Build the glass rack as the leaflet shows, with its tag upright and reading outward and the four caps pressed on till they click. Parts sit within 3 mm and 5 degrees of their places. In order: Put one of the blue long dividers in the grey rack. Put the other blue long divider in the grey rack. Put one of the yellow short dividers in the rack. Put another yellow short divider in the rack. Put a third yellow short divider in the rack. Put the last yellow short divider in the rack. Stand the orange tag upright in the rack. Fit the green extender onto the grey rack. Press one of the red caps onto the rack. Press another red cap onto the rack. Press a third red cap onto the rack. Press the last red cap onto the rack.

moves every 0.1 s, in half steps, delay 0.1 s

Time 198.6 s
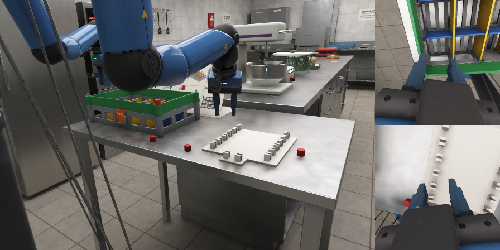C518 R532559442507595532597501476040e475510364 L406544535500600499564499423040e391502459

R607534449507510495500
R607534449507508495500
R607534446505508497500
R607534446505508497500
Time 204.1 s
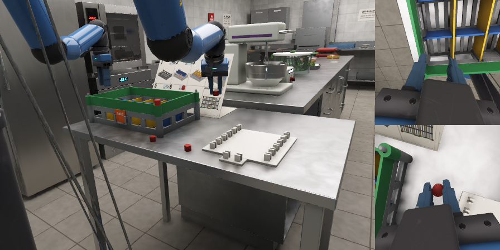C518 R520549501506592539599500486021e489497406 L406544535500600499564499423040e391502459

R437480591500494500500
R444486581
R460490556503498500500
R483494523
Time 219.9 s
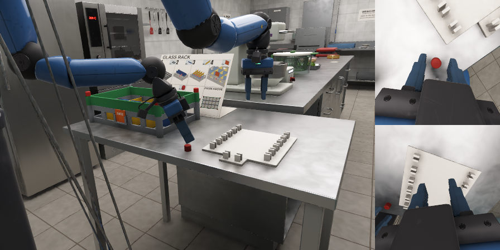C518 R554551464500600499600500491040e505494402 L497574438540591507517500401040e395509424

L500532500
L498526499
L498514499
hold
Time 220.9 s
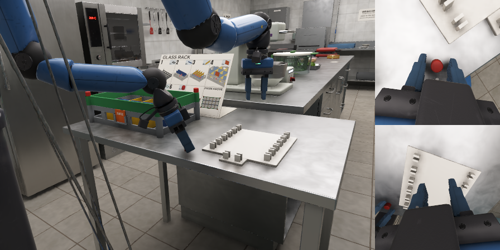C518 R554551464500600499600500491040e505494402 L497581438540591507517500401040e396509424

hold
hold
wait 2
L500494500
L500470500
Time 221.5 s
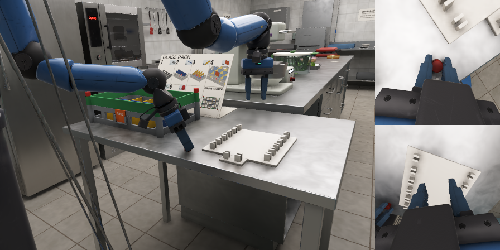C518 R554551464500600499600500491040e505494402 L497581438540591507517500401021e396509424

L497442503
L494416513
L488400526500498500500
L477402546499494502500
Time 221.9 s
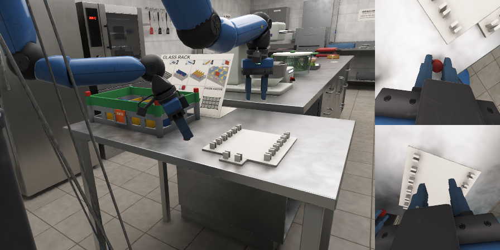C518 R554551464500600499600500491040e505494402 L496566440540591507517500401021e393509424

L468412565499492502500
L461428585500490500500
L454442597502488501500
L449458606502486501500
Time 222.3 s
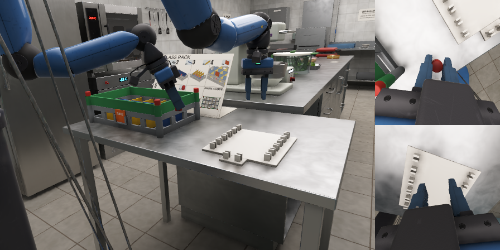C518 R554551464500600499600500491040e505494402 L488548455540591508523499403021e390510425

L447470610502484501500
L446482612500480500500
L444488615502478501500
L444496615502478501500
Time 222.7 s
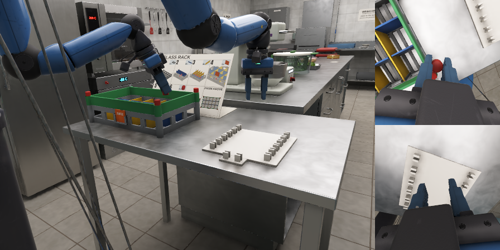C518 R554551464500600499600500491040e505494402 L476542479538591513536498407021e390510427

L445500616502478501500
L445502616502478501500
L444504615502478501500
L442506616502478501500
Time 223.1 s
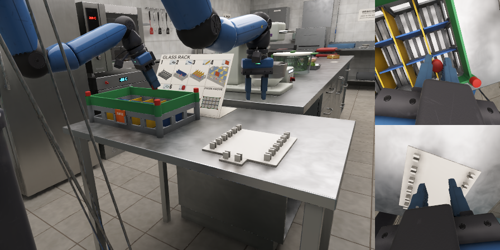C518 R554551464500600499600500491040e505494402 L464542503536591519550499413021e393509434

L442506616500476500500
L444504615500476500500
L444504615502478501500
L442504616502478501500
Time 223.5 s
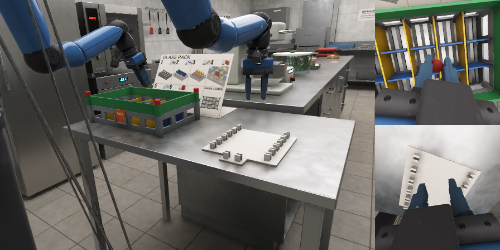C518 R554551464500600499600500491040e505494402 L451543528532591525564498423021e396506446

L442504616502478501500
L444504615502480501500
L444504615502482501500
L442502614500484500500
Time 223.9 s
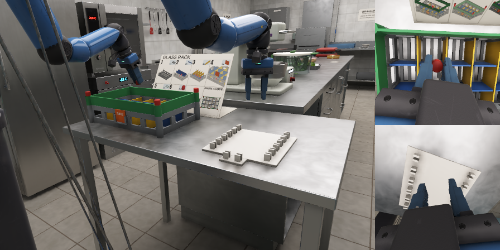C518 R554551464500600499600500491040e505494402 L439544553527592529575499434021e397500463

L443502612500486500500
L448502600503488500500
L457502584503490500500
L474500549502494501500
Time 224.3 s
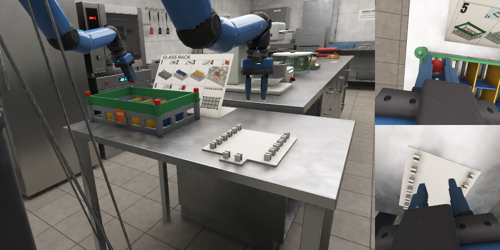C518 R554551464500600499600500491040e505494402 L427545576525591532581499441021e396489480

L491498516
hold
hold
hold
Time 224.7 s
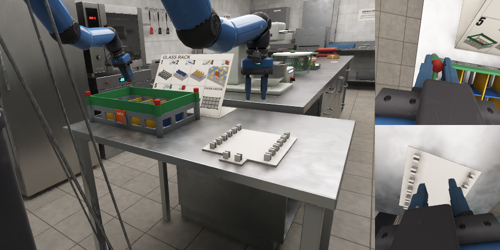C518 R554551464500600499600500491040e505494402 L425545580524591533582499442021e396487482

L498512499
L498524499501502498500
L498524499
L498522499
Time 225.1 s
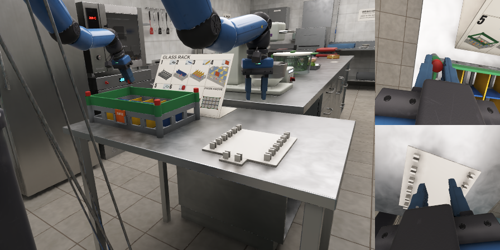C518 R554551464500600499600500491040e505494402 L425548579524591533581499442021e395487482

L500520500
L500518500
L498514499
hold
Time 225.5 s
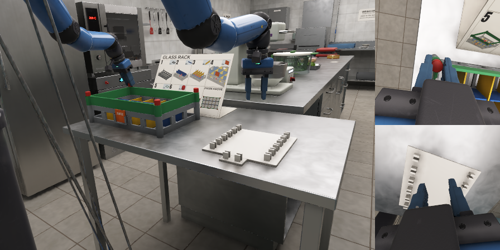C518 R554551464500600499600500491040e505494402 L425551580525591534581500442021e395487482

hold
L498504499
L498496499
hold
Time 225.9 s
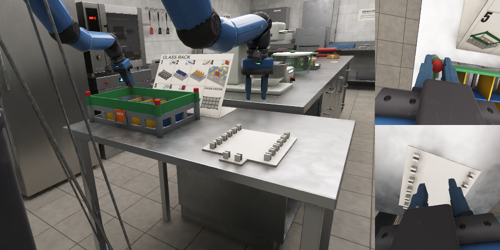C518 R554551464500600499600500491040e505494402 L425551580525591534581499442021e395487482

L498494499
hold
hold
L500494500500500500519
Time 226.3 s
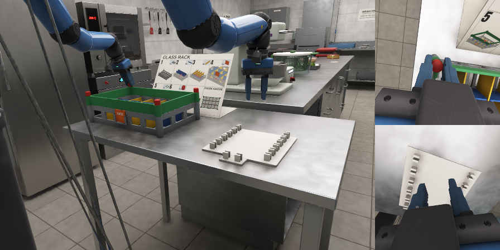C518 R554551464500600499600500491040e505494402 L425551580525591533581499442021e395487482

hold
hold
hold
hold
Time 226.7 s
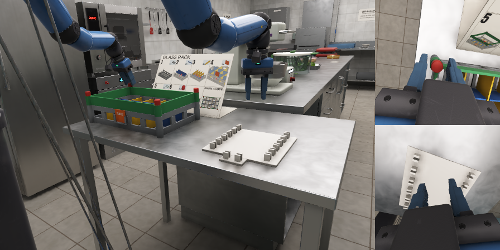C518 R554551464500600499600500491040e505494402 L424550580525591533581499442040e395487482

L500502497
L500498497
L500474500
L500452497
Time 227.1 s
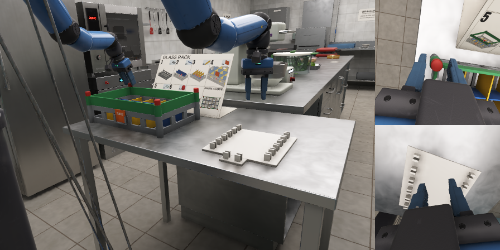C518 R554551464500600499600500491040e505494402 L424548580525591533581499442040e395488482

L496446483
L492454464
L482466438
L476476414
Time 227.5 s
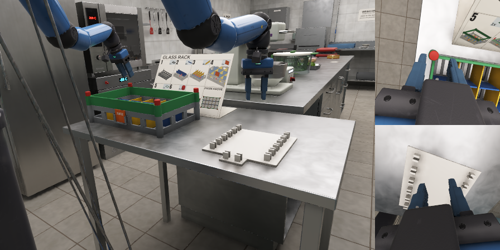C518 R554551464500600499600500491040e505494402 L423538572525591533581500442040e394494474

L474484407
L477490417
L485496450
L496502483
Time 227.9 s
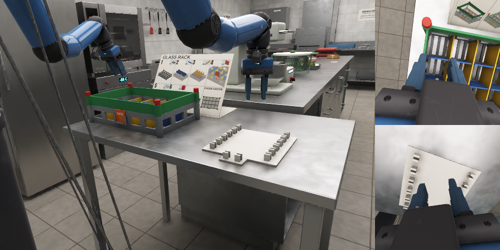C518 R554551464500600499600500491040e505494402 L418535555525591534581500442040e391502459

hold
hold
hold
L498498499
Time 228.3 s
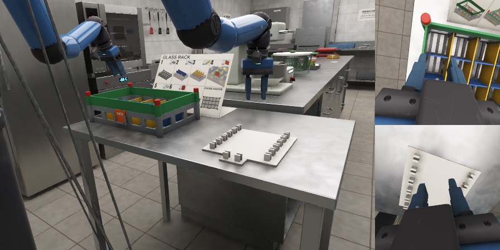C518 R554551465500600499600500491040e505494402 L419536555525591533581499442040e391502459

L497496497
hold
hold
hold
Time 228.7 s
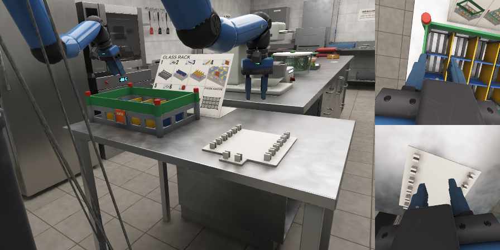C518 R554551464500600499600500491040e505494402 L418535555525591533581499442040e391502459

L500500500
hold
hold
hold
hold
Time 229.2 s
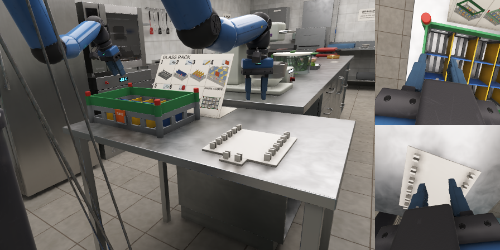C518 R554551464500600499600500491040e505494402 L418535555525591533581499442040e391502459

hold
hold
hold
hold
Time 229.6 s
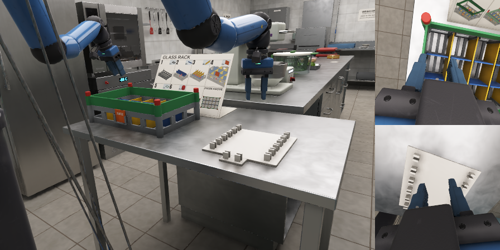C518 R554551464500600499600500491040e505494402 L418535555525591533581499442040e391502459

hold
hold
hold
hold
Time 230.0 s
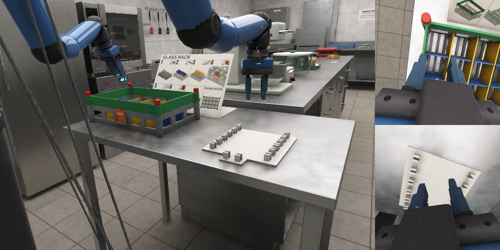C518 R554551464500600499600500491040e505494402 L418535555525591533581499442040e391502459

done
